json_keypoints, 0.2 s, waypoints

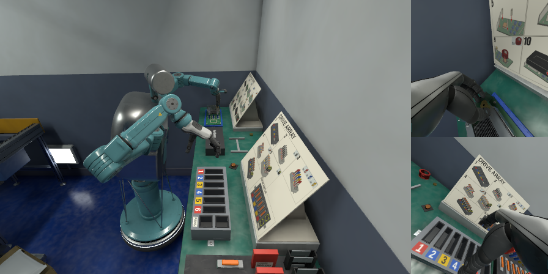R 339 -420 241, 0 0 -100, 94 -35 0, 96, tips 15 -12 123, 21 106 124, 4 106 125. L 591 446 70, 1 -1 -100, -29 -96 0, 23, tips 15 -28 124, 24 -66 125, 6 -66 125. Base. Camera 255 -1069 701, 13 85 -52, 99 -17 -3
{"right": {"points": [339.1, -419.4, 360.7, 285.0, -399.3, 240.6, 393.8, -439.7, 240.8], "thumb": [15.0, -12.0, 123.1], "index": [21.2, 105.7, 124.2], "middle": [4.0, 106.3, 125.3]}, "left": {"points": [589.6, 446.8, 189.7, 584.7, 425.1, 69.8, 597.4, 466.6, 69.6], "thumb": [15.3, -27.8, 124.3], "index": [24.0, -65.9, 124.9], "middle": [6.1, -66.3, 125.2]}, "base": [0.0, 0.0, 0.000]}

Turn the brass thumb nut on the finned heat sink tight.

{"right": {"points": [339.3, -419.5, 360.8, 285.2, -399.0, 240.8, 393.9, -439.4, 240.9], "index": [21.2, 105.6, 124.3]}, "left": {"points": [589.5, 445.9, 184.1, 598.6, 426.3, 64.2, 581.7, 465.3, 64.0], "thumb": [15.4, -27.5, 124.3], "index": [24.0, -65.4, 124.8], "middle": [6.1, -65.8, 125.1]}, "base": [-0.1, -0.7, 0.000]}
